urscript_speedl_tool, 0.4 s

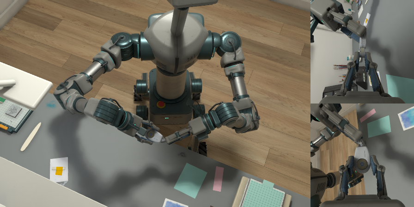R -9 1183 644, 67 74 2, -45 42 -79, 41. L 59 1184 624, -89 36 -28, 25 90 35, 13. Base. Camera 1361, 0 84 55, 100 0 0

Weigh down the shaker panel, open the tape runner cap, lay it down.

speedl(in_tool([0.000, -0.004, 0.000, -0.04, 0.00, 0.08]), a=5) # right
rq_move(171) # right
speedl(in_tool([0.018, 0.001, -0.001, 0.00, -0.71, -0.01]), a=5) # left
rq_move(229) # left
set_base([0.000, 0.000, 0.000])
